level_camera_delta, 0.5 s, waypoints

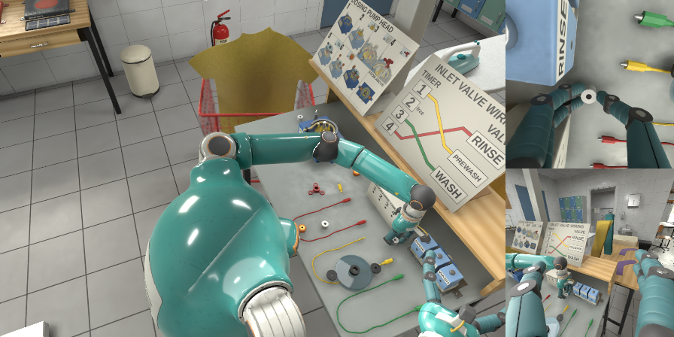R 390 623 258, 66 7 74, 75 -4 -66, 126, tips 0 -75 146, 12 74 147, -12 74 147. L 456 1025 565, 0 100 0, -89 0 -46, 16, tips 0 18 146, 12 -15 147, -12 -16 147. Base. Camera 1050, -1 76 65, 100 1 0

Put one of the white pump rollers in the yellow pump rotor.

R500500500 L501436501500500500484t500495498i500504498m500505498
